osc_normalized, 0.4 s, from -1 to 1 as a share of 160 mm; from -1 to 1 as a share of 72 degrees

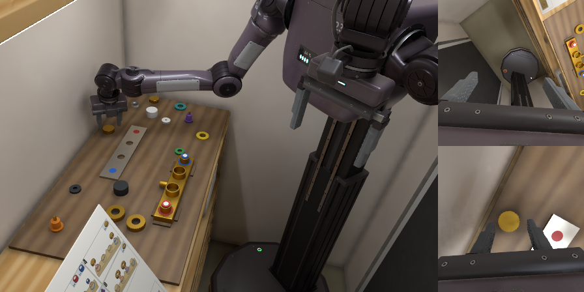R 454 -541 51, -4 -24 -97, -99 17 0, 53. L 354 229 482, 0 0 -100, 19 -98 0, 110. Base. Camera 786 507 809, -49 -62 -61, -83 54 11

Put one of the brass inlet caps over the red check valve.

[0.003, -0.006, -0.125, 0.000, 0.000, 0.000, 0.03, 0.000, 0.000, 0.000, 0.000, 0.000, 0.000, -1.00, 0.000, 0.000, 0.000]
